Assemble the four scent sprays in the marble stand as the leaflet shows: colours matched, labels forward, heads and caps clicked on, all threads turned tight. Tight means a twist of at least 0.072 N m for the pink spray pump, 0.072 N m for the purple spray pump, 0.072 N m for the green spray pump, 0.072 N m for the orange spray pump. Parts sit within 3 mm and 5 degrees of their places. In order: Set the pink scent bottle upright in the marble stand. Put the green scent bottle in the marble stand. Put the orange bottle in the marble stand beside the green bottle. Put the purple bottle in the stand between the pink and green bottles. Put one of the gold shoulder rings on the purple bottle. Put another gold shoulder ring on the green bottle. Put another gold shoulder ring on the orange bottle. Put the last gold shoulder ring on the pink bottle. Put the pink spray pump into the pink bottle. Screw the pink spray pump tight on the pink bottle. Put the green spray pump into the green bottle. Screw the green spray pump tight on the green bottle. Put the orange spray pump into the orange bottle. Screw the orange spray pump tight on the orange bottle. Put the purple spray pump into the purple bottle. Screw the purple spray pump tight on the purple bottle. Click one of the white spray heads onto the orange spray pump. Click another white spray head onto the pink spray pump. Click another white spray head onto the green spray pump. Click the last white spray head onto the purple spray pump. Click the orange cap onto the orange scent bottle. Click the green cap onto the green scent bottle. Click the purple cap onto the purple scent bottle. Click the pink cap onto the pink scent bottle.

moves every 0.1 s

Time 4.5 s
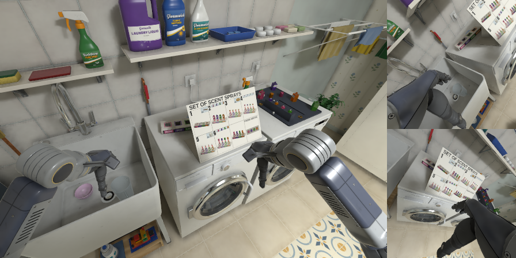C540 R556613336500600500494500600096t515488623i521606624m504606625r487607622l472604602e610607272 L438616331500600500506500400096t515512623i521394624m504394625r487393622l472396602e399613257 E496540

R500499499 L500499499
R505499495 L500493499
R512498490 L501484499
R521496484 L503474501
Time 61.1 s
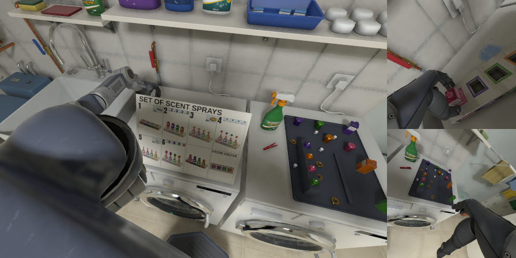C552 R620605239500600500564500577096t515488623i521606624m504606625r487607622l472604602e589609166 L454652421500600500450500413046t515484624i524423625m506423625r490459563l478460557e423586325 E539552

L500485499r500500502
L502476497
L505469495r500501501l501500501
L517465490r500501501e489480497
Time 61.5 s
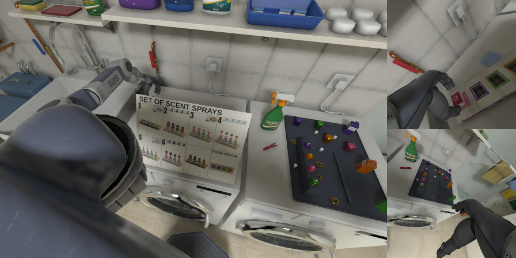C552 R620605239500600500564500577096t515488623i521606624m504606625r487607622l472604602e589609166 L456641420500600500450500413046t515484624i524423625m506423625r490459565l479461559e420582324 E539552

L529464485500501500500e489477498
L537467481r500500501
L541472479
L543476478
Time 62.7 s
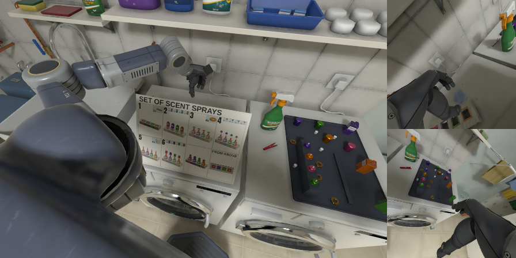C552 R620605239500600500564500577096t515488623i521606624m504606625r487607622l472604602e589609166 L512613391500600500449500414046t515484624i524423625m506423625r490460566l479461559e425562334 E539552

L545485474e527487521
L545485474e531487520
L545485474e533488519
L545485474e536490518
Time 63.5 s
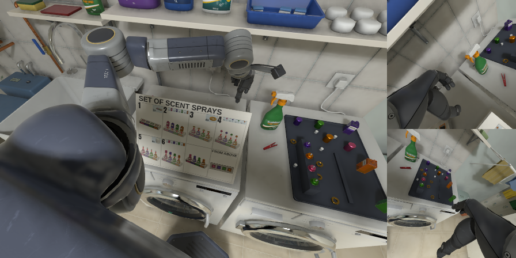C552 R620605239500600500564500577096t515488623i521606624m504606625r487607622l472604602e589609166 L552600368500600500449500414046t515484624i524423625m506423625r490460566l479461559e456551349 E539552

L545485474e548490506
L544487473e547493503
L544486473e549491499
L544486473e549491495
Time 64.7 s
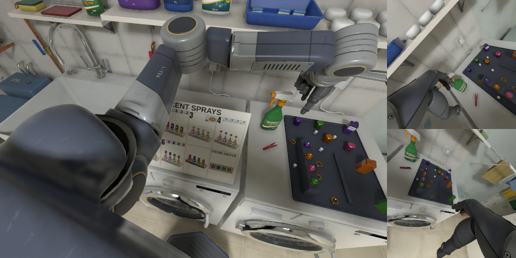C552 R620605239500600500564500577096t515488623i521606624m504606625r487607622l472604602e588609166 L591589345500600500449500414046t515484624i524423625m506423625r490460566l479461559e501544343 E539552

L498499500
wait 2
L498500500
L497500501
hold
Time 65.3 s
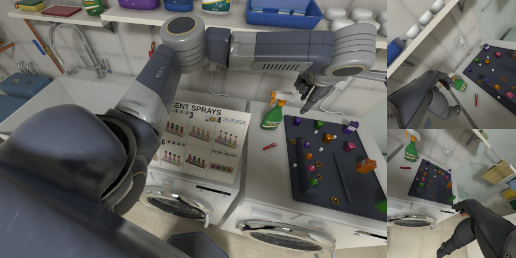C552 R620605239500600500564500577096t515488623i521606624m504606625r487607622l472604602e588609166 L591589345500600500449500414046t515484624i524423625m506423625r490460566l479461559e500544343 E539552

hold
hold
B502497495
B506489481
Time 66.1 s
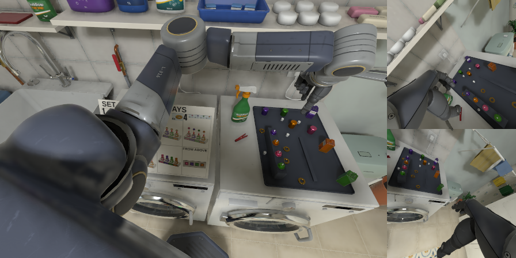C552 R620606239499600500564500577096t515488623i521606624m504606625r487607622l472604602e586609168 L591589345499600500448500414046t515484624i524423625m506423625r490460566l479461559e496544343 E539552

B509484472
B505493486
B506493484
B513486469
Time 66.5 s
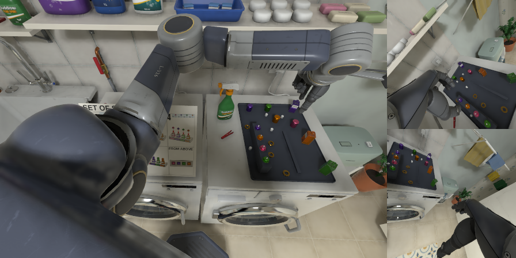C552 R620604239501600500564500577096t515488623i521606624m504606625r487607622l472604602e590609167 L590588346501600500449501414046t515484624i524423625m506423625r490460566l479461559e499544344 E539552

B519478453
B522474447
B520476452
B515482465
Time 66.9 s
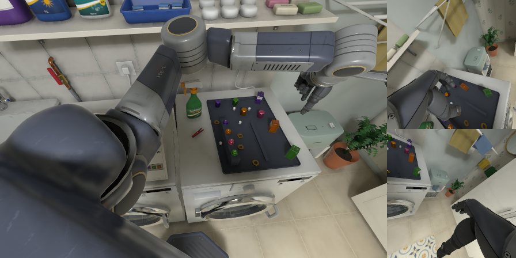C552 R619606239499600500564501577096t515488623i521606624m504606625r487607622l472604602e584609168 L590590345499600500448499414046t515484624i524423625m506423625r490460566l479461559e495544343 E539552

B507492483
hold
hold
hold
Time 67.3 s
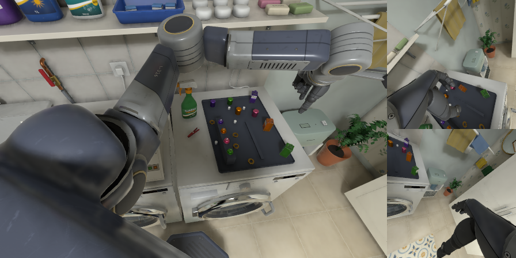C552 R620604239501600500564500577096t515488623i521606624m504606625r487607622l472604602e590609166 L590588346501600500449501414046t515484624i524423625m506423625r490460566l479461559e501544344 E539552

hold
hold
hold
hold
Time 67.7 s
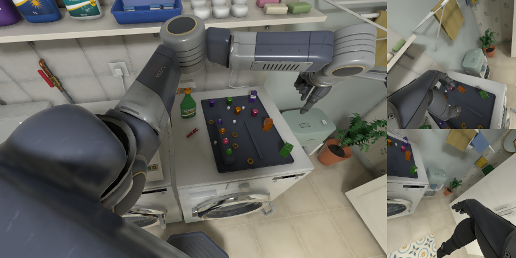C552 R620606239500600500564500577096t515488623i521606624m504606625r487607622l472604602e587609167 L591589345500600500448500414046t515484624i524423625m506423625r490460566l479461559e500544344 E539552

hold
hold
L502507500
L507516500500501500500
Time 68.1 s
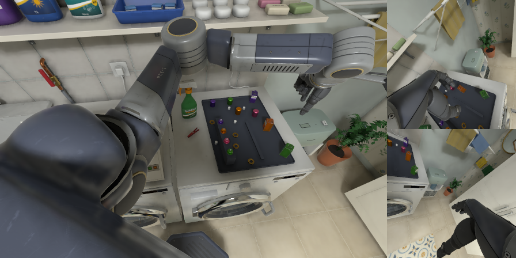C552 R620605239500600500564500577096t515488623i521606624m504606625r487607622l472604602e588609166 L592591345500600500448500414046t515484624i524423625m506423625r490460566l479461559e501544343 E539552

L509524501500502500500
L510530502500502500500
L511536502500502500500e509518498
L513540502500503499500e513519496
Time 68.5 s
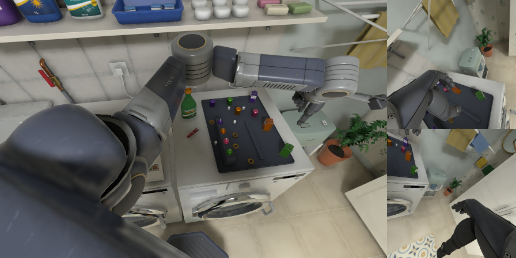C552 R620605239500600500564500577096t515488623i521606624m504606625r487607622l472604602e588609166 L597606346499600500446500416046t515484624i524423625m506423625r490460566l479461559e504552343 E539552

L514542502500503499500e513521495
L514543501500503500500
L514542501501503500500
L512542500501502499500
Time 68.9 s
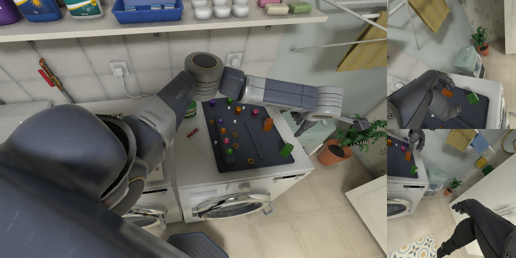C552 R620605239500600500564500577096t515488623i521606624m504606625r487607622l472604602e588609166 L604624347499600500442500419046t515484624i524423625m506423625r490460566l479461559e510561340 E539552

L509541500500502499500e512522491
L507538500e510518491
L504531500500501499500
L501524499
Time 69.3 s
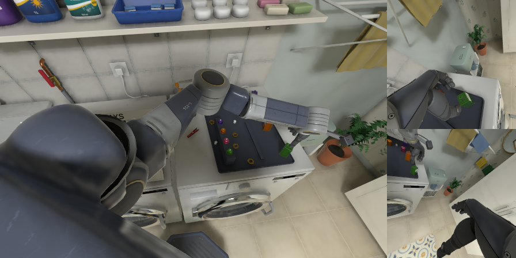C552 R620605239500600500564500577096t515488623i521606624m504606625r487607622l472604602e588609166 L607640347500600500440499420046t515484624i524423625m506423625r490460566l479461559e514570336 E539552

L500515500
L499509500
hold
L498500500
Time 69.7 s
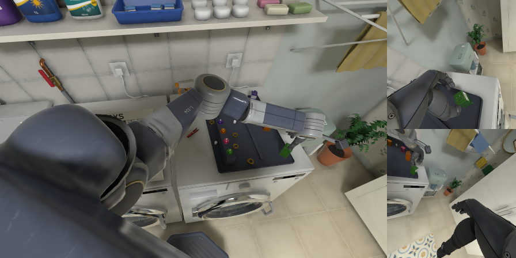C552 R620605239500600500564500577096t515488623i521606624m504606625r487607622l472604602e588609166 L607644347500600500440500420046t515484624i524423625m506423625r490460566l479461559e514573335 E539552

hold
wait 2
L499504499
L499510499
L498515500
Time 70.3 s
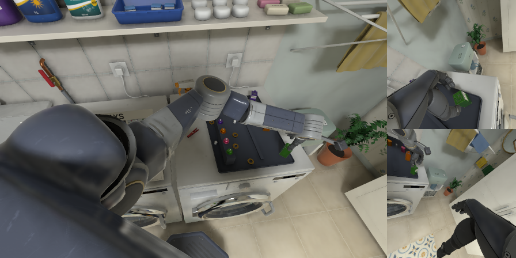C552 R620605239500600500564500577096t515488623i521606624m504606625r487607622l472604602e588609166 L607646347500600500440500420046t515484624i524423625m506423625r490460566l479461559e515574335 E539552

L498518500
L498517500
L498514500e504505496
L499509500
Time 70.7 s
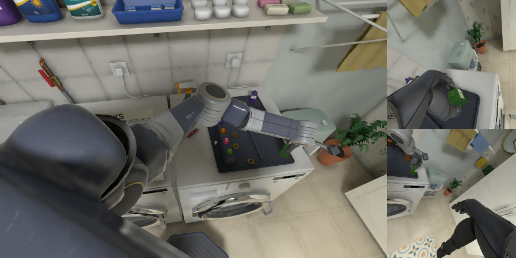C552 R620605239500600500564500577096t515488623i521606624m504606625r487607622l472604602e588609166 L607654347500600500440500420046t515484624i524423625m506423625r490460566l479461559e516578333 E539552

L499505500
hold
hold
hold
Lt500495500i500505500m500505500
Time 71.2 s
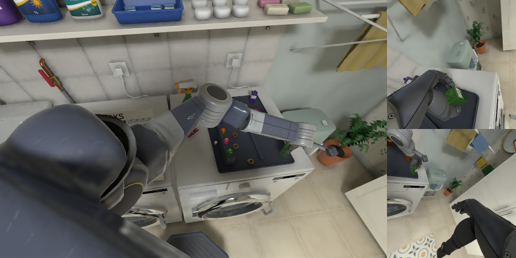C552 R620605239500600500564500577096t515488623i521606624m504606625r487607622l472604602e588609166 L607655347500600500440500420046t515484624i524423625m506423625r490460566l479461559e516578333 E539552

hold
Lt500495500i500505500m500505500
Lt500496500i500505500m500505500
Lt500496500i500505500m500505500
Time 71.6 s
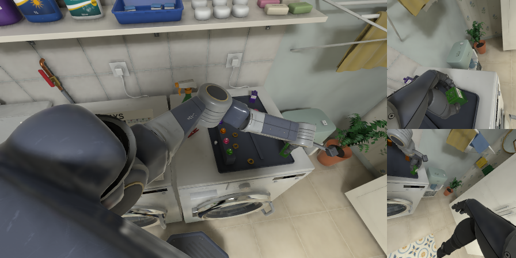C552 R620605239500600500564500577096t515488623i521606624m504606625r487607622l472604602e588609166 L607655347500600500440500420033t515478624i524430625m506430625r490460566l479461559e516578333 E539552

Lt500496500i500505500m500505500
Lt500496500i500505500m500505500
Lt500496499i499502499m500502499
Lt501486496i499506498m500506497r500500498l500500498
L498500499t502477493i498510497m500510496r500500497
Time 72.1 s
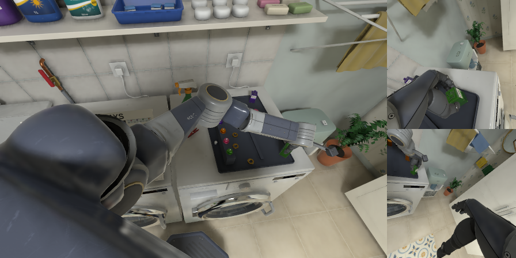C552 R620605239500600500564500577096t515488623i521606624m504606625r487607622l472604602e588609166 L607655347500600500440500420028t515476624i524433625m506433625r490460566l479461559e516578333 E539552

Lt502475492i498512496m500512495l501500497
Li498513497r500500497
L499497500r500500497l501499498
L499494500m499512496l500500498
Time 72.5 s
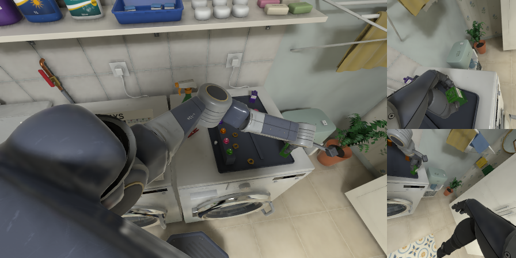C552 R620605239500600500564500577096t515488623i521606624m504606625r487607622l472604602e588609166 L607655347500600500440500420027t516475624i523433625m507433625r490460562l479460556e516578333 E539552

L498487500r500500497l500500498
L498480500500501500500
L497472504500502500500r500499497l500499498
L494465508500504500500e489482512
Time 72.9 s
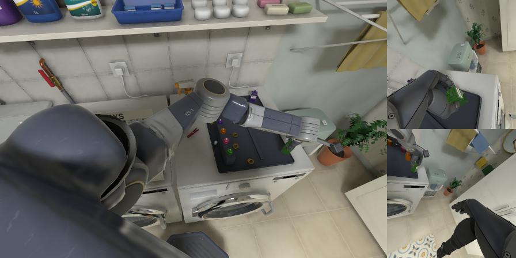C552 R620605239500600500564500577096t515488623i521606624m504606625r487607622l472604602e588609166 L607647347500600500439500421026t515475624i523433626m506433625r490460559l479460554e514575335 E539552

L491462514500507500500e484479515
L488463520500511500500i499513496r500499498l500499498e479481516
L484464525500512500500
L481466527500512500500
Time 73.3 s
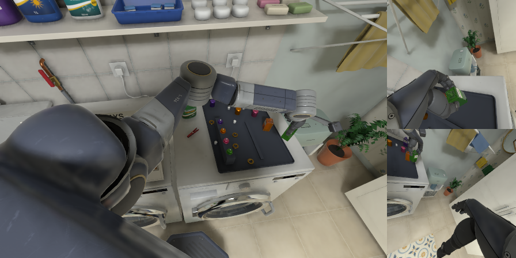C552 R620605239500600500564500577096t515488623i521606624m504606625r487607622l472604602e588609166 L602631356500600500428500430026t515475624i524433625m506433625r490458557l478459551e505567342 E539552

L479467526500511500500r500499499
L477468526500510500500
L478471524500510500500e477488509
L480475521500508500500
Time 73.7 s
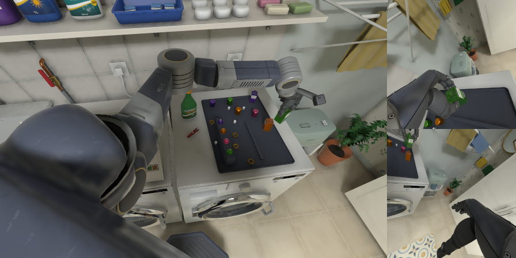C552 R620605238500600500564500577096t515488623i521606624m504606625r487607622l472604602e588609166 L594618367500600501418500443026t515475624i524434625m507433625r490458556l478458551e493561348 E539552

L483480516500506500500
L487485512499504500500
L491490508499502500500
L495496503500501500500
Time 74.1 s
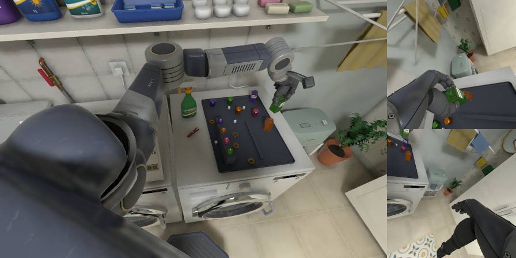C552 R620604238500600500564500577096t515488623i521606624m504606625r487607622l472604602e589609166 L588611373500600500415500448026t515475624i524434625m507433625r490458556l478458551e487559349 E539552

hold
hold
hold
L499499500
hold
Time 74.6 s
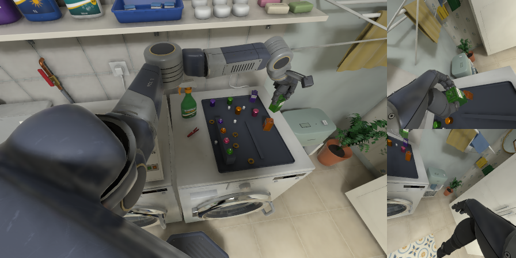C552 R620605239500600500564500577096t515488623i521606624m504606625r487607622l472604602e589609166 L588611373500600500414500449026t515475624i524434625m507433625r490458556l478458551e487559349 E539552

B495504500
B487512500
B479520500
L492496499 B471528500
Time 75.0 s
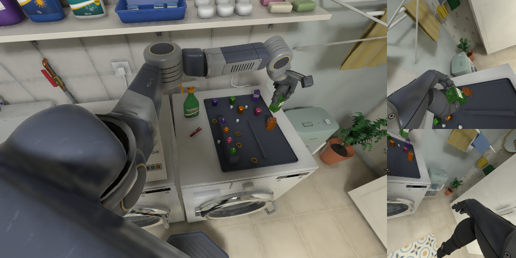C552 R619605238499600500564501577096t515488623i521606624m504606625r487607622l472604602e586609166 L587611373499600500414499448026t515475624i524434625m507433625r490458556l478458551e484559349 E539552

B463534500
B458539500
B455542500
B454544499
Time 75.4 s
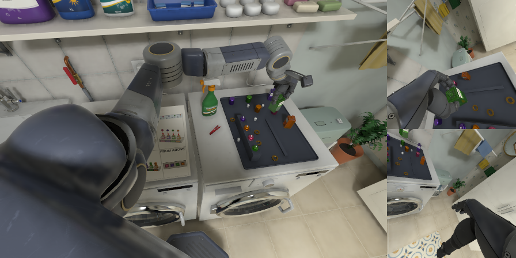C552 R620604238500600500564500577096t515488623i521606624m504606625r487607622l472604602e588609166 L588610373500600500414500448026t515475624i524434625m507433625r490458556l478458551e487559349 E539552

B455543499
B457541500
B460537500
B466532500
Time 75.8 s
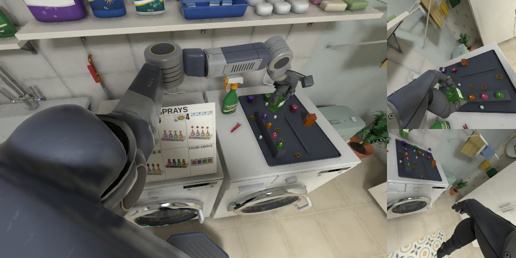C552 R620604239500600500564500577096t515488623i521606624m504606625r487607622l472604602e589609166 L588611373500600500414500448026t515475624i524434625m507433625r490458556l478458551e488559349 E539552

B473525500
B481518500
B490510500
hold
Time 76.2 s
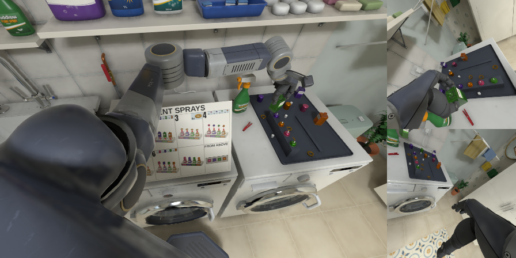C552 R621604239500600500564500577096t515488623i521606624m504606625r487607622l472604602e591609167 L589610374500600500414500448026t515475624i524434625m507433625r490458556l478458551e489559349 E539552

hold
hold
hold
hold
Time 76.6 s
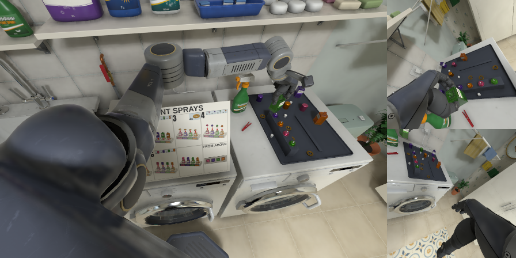C552 R620605239500600500564500577096t515488623i521606624m504606625r487607622l472604602e588609166 L588611373500600500414500449026t515475624i524434625m507433625r490458556l478458551e486559349 E539552

hold
hold
hold
hold
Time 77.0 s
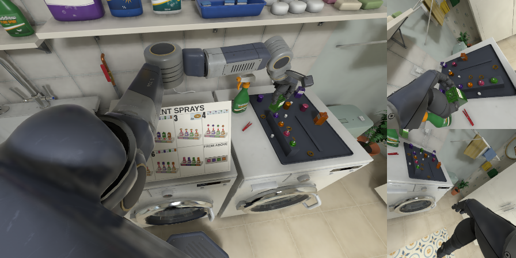C552 R620604239500600500564500577096t515488623i521606624m504606625r487607622l472604602e589609166 L588611373500600500414500448026t515475624i524434625m507433625r490458556l478458551e487559349 E539552

hold
L489500500500501500500
L479502501500502500500
L469505503500503500500
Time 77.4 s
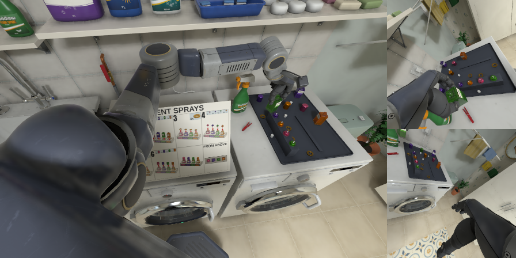C552 R620605239500600500564500577096t515488623i521606624m504606625r487607622l472604602e588609166 L584611374500600500414500450026t515475624i524434625m507433625r490458556l478458551e483560350 E539552

L463506504500505500500
L455508505500506500500e459508501
L450509505500506500500e455509498
L449510505499506500500e453511494
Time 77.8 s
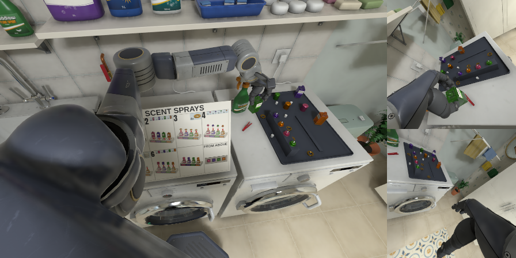C552 R620604238500600500564500577096t515488623i521606624m504606625r487607622l472604602e589609166 L566615376500600501410500457026t515475624i524434625m507433625r490458556l478458551e465564350 E539552

L449509505499506500500e455510491
L449509505500507500500e457511488
L449509505500507500500e459513485
L449509505500506500500e462513483
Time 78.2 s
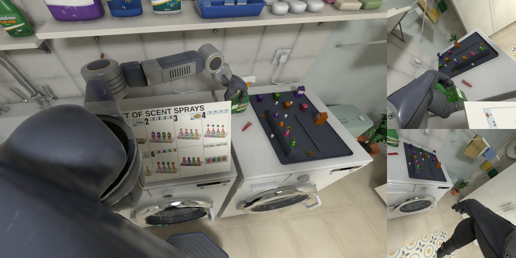C552 R620605239500600500564500577096t515488623i521606624m504606625r487607622l472604602e589609166 L544619379500600501406501466026t515475624i524434625m507433625r490458556l478458551e445569345 E539552

L449509504499506501500e465513481
L449509504499507501500e469513480
L449509505500507500500t503476493r499499500e471512479
L449509505500507500500e474512479
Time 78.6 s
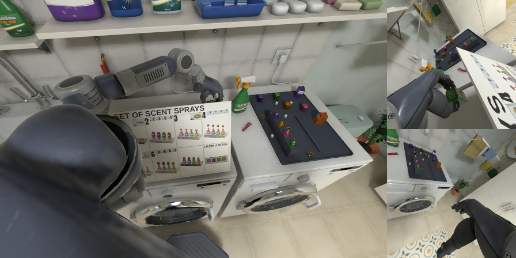C552 R620605239500600500564500577096t515488623i521606624m504606625r487607622l472604602e589609166 L522624382500600500403500475026t515475624i524434625m507433625r490457556l478458551e430575336 E539552

L449509504500507500500e478512479
L450509504500508501500e481509480
L449509504500508501500e484507482
L449509504500507500500e486506484
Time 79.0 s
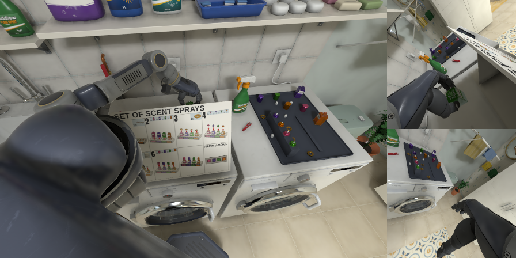C552 R620605239500600500564500577096t515488623i521606624m504606625r487607622l472604602e589609166 L499628384500600500401500487026t516475624i524434625m507433625r490457556l478458551e421579327 E539552

L449509503500507500500e488505485
L450509503500508501500e491503488
L450509503500508501500e494502492
L450510503500508500500e496502495
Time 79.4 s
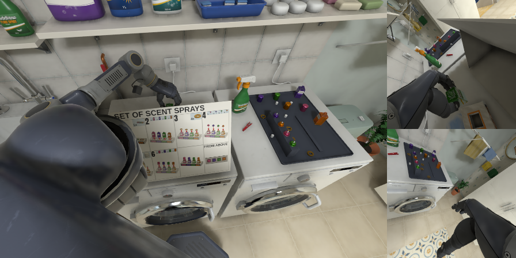C552 R620604239500600500564500577096t515488623i521606624m504606625r487607622l472604602e589609166 L477633386500600501400500498026t516475624i524434625m507433625r490457556l478458551e416581321 E539552

L450510503500508500500e497500497
L453511503500508501500e500499500
L458512502500507501500e502499504
L468513501500505501500e502498504
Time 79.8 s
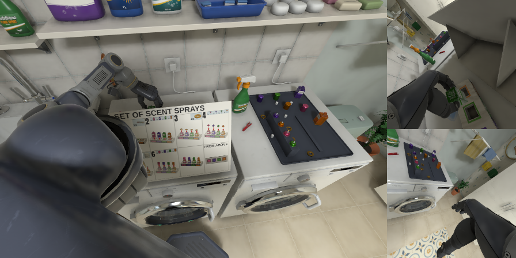C552 R620604239500600500564500577096t515488623i521606624m504606625r487607622l472604602e589609166 L457638388500600500400500509026t516475624i524434625m507434625r490457556l478458551e416582320 E539552

L477511501500504501500e503499504
L486508500
L494506499500501500500
hold
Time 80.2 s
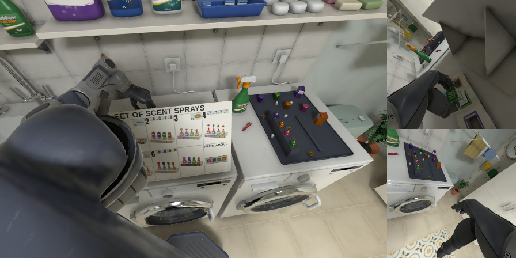C552 R620604239500600500564500577096t515488623i521606624m504606625r487607622l472604602e589609166 L450642388500600500401500513026t516475624i524434625m507434625r490457556l478458551e417582321 E539552

L500500499
hold
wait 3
L501498498
hold
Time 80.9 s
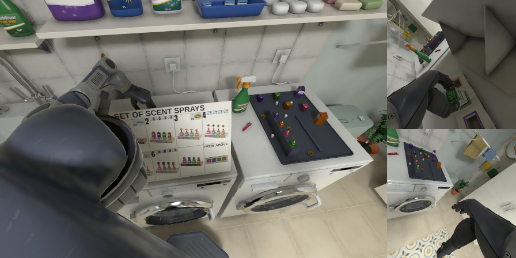C552 R620604239500600500564500577096t515488623i521606624m504606625r487607622l472604602e589609166 L450643388500600500401500513026t516475624i524434625m507434625r490457556l478458551e417582321 E539552

hold
hold
Le499495502
Le497488502
Le497485504
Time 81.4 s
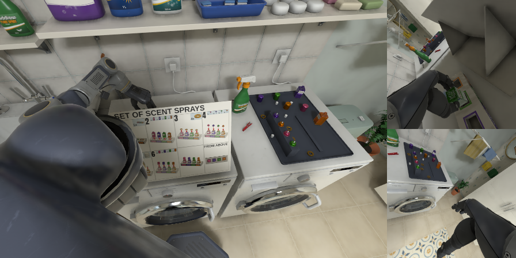C552 R620604239500600500564500577096t515488623i521606624m504606625r487607622l472604602e589609166 L450643388500600500401500513026t516475624i524434625m507434625r490457556l478458551e416580321 E539552

Le497482504
Le498482505
Le499484505
hold
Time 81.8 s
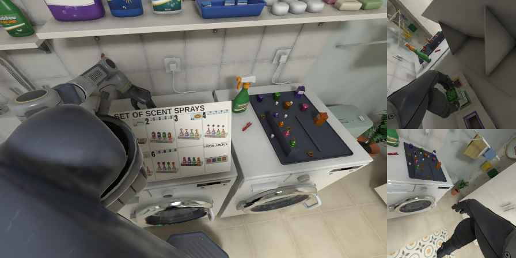C552 R620605239500600500564500577096t515488623i521606624m504606625r487607622l472604602e589609166 L450643388500600500401500513026t516475624i524434625m507434625r490457556l478458551e415572323 E539552

hold
hold
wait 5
L500500499
L501503499
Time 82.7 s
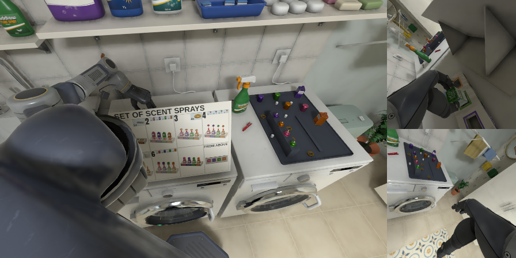C552 R620604239500600500564500577096t515488623i521606624m504606625r487607622l472604602e589609166 L450643388500600500401500513026t516475624i524434625m507434625r490457556l478458551e415572323 E539552

L501504500500501500500
L501504500
L501504500
L500505499
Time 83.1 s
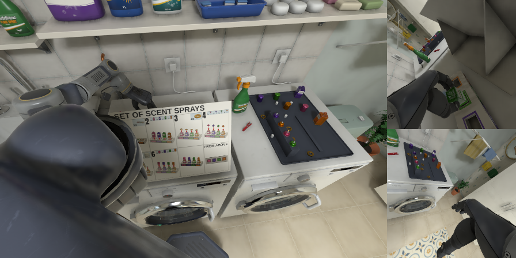C552 R620604239500600500564500577096t515488623i521606624m504606625r487607622l472604602e589609166 L451645389500600500401500514026t516475624i524434625m507434625r490457556l478458551e417573324 E539552

L500505499
L500504499
L500504499
L500504498
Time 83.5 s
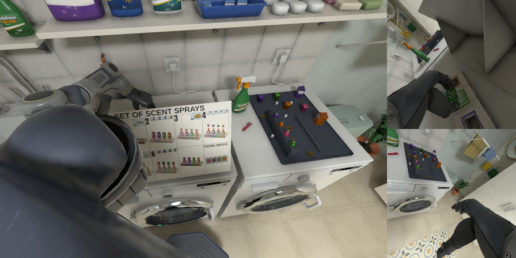C552 R620604239500600500564500577096t515488623i521606624m504606625r487607622l472604602e589609166 L451648389500600500401500514026t516475624i524434625m507434625r490457556l478458551e417575324 E539552

L500504498
L500504499
L500505499
L500505499
